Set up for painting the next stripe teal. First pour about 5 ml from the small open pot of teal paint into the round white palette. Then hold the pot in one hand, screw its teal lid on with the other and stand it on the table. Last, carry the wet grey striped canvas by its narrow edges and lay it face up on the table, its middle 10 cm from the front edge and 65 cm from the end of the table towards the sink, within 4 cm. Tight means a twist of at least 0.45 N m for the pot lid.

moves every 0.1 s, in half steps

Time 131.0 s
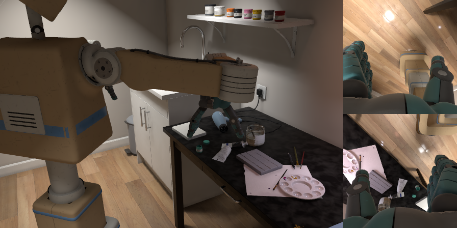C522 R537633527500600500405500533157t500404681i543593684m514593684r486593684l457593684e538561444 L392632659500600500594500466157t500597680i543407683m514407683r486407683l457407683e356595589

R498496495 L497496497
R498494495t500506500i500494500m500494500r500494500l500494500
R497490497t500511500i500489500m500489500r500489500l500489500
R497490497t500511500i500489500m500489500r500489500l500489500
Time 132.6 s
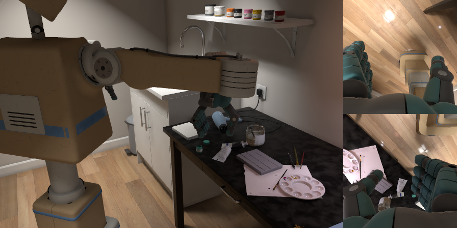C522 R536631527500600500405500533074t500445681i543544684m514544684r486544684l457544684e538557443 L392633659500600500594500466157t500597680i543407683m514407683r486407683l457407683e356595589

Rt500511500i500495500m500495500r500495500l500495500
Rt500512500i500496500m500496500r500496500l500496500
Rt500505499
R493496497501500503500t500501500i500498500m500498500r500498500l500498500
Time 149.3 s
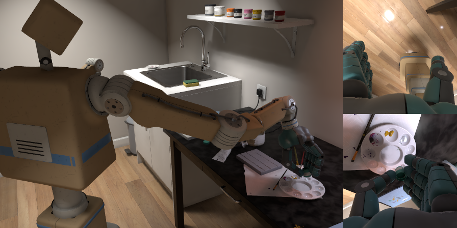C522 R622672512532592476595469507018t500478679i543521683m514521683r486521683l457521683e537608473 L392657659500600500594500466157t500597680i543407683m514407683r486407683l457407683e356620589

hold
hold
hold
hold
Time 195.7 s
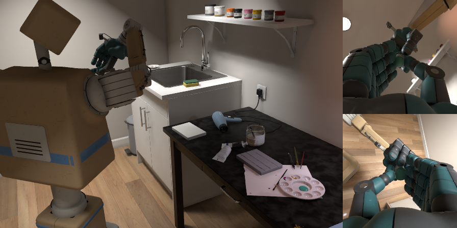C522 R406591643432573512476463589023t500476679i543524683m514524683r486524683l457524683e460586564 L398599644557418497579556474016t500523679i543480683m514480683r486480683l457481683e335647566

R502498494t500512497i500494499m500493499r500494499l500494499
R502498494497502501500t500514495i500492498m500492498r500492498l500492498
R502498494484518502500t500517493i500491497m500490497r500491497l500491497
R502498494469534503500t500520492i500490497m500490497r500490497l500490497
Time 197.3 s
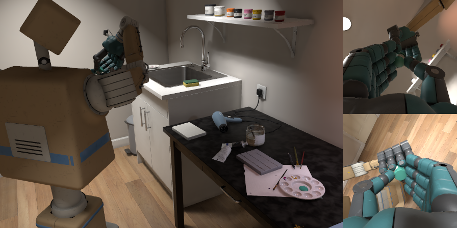C522 R405591643437577511554533578026t500473679i543525683m514525683r486525683l457525683e458582564 L398600644557418497579555474016t500522679i543481683m514481683r486481683l457481683e335647566

Rt500499500i500502500m500502500r500502500l500502500 L501494496
Ri500502500m500502500r500502500 Lt500477490i500510496r500510496l500510496
Lt500480492i500509497m500509497r500509497l500509497
R502498494504496501500t500500499l500501500 Lt500483494i500507498m500508498r500507498l500507498
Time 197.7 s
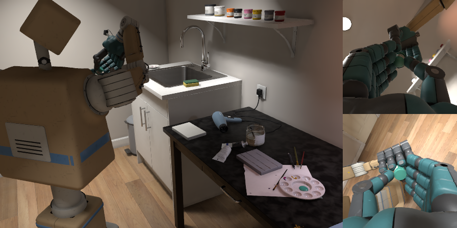C522 R406590643437577511553532578029t500472679i543526683m514526683r486526683l457526683e458582564 L398599644557418497579555474016t500522679i543481683m514481683r486481683l457481683e335647566

R502498494520478499500i500501500 Lt500482493i500508497m500508497r500508497l500508497
R502498494538456496500t500501499i500501500 Lt500483494i500508497
R501498492547446495500 Lr500508497l500508497
R503498493549446496500
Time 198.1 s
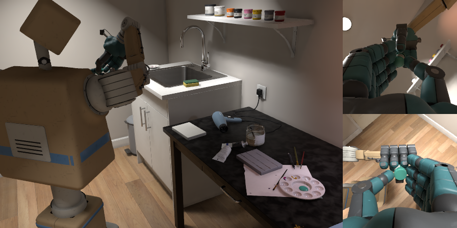C522 R406591643435575512525506597030t500472678i543527683m514527683r486527683l457527683e458584564 L398599644556418497579555474016t500523679i543480683m514480683r486480683l457481683e335647566

R502498494549446496500
R502498494549446496500t500501500
R502498494546446497500
R502498494545450496500t500498502i500498500m500498500r500498500l500498500
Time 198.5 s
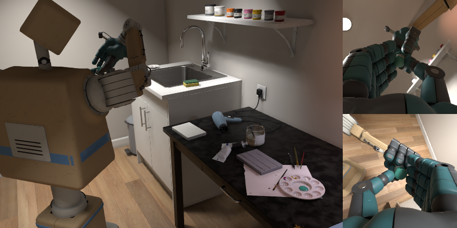C522 R406591643433573512484470594030t500472678i543528683m514528683r486528683l457528683e460586564 L398599643556418497579555474016t500523679i543481683m514480683r486481683l457481683e335647566

R500496494527468498500t500504502i500492500m500492500r500492500l500492500 Lt500481493
R500496494509490499500t500502501i500497500m500497500r500497500l500497500 Lt500479492i500509497m500510497r500510497l500509497
Rt500507498i500498499m500498499r500498499l500498499 Lt500483493i500508497m500508497r500508497l500507497
R500498494t500517493i500495497m500495497r500495497l500495497 Lt500480492i500509497m500509497r500509497l500509497
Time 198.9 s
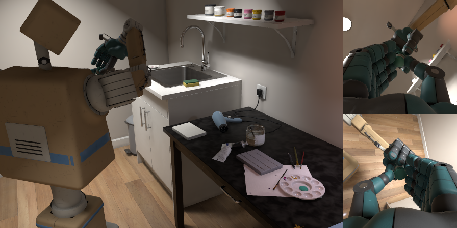C522 R406591643432573512476462589026t500473679i543525683m514525683r486525683l457525683e460586563 L398599644557418497579555474016t500523679i543481683m514481683r486481683l457481683e335647566

Rt500525489i500490496m500490496r500490496l500490496 Lt500483493i500508497m500508497r500508497l500507497
Rt500520491i500491497r500491497l500491497
Rt500516495i500492498m500490498r500491498l500492498
R502498494497502501500t500514495m500491498r500492498
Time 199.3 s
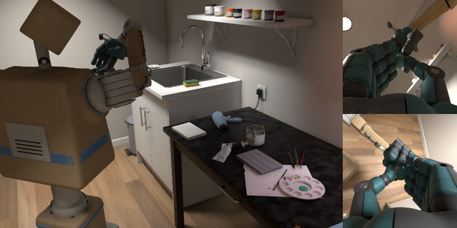C522 R406591643432572512476462590023t500476678i543524683m514524683r486524683l457524683e460586563 L398599644556417497579555474016t500523679i543481683m514481683r486481683l457481683e335647566

R502498494482518502500
R500496494467534502500
R500496494462542502500t500517493i500491497m500490497r500491497l500491497 Lt500480492i500508497m500509497r500508497l500508497
R500496494462544502500t500520492i500490497m500489497r500490497l500490497 Lt500477491i500510497m500510497r500510497l500510497
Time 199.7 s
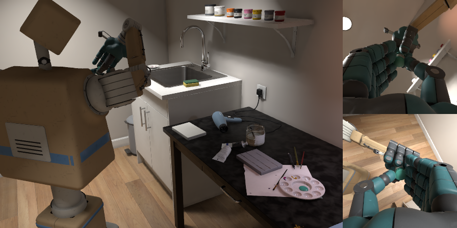C522 R406591643434574513501484599022t500476678i543524683m514524683r486524683l457524683e459586564 L398599644556417497579555474016t500523679i543481683m514481683r486481683l457481683e335647565

R500498496461544502500t500523491i500489497m500488497r500489497l500489497 Lt500474489i500511496m500511496r500511496l500511496
R500496496460542503500
R500496496462542504500
R502496494462542504500m500488496r500489496 Lt500477490i500510496m500510496r500510496l500510496
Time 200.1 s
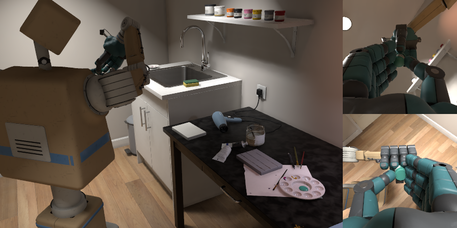C522 R406591643436576512534514593022t500476678i543523683m514523683r486523683l457523683e458584564 L398599644557418497579555474016t500522679i543481683m514481683r486481683l457481683e335647566

R502498494462544504500 Lt500482493i500508497m500508497r500508497l500508497
R501498496464540503500t500517493i500492497m500491497r500492497l500492497
R501498496478524500500t500506498i500497499m500497499r500497499l500497499 Lt500480492m500509497
R502498494494508500500t500499500i500501500m500501500r500501500l500501500 Lt500477491i500510497m500510497r500510497l500510497
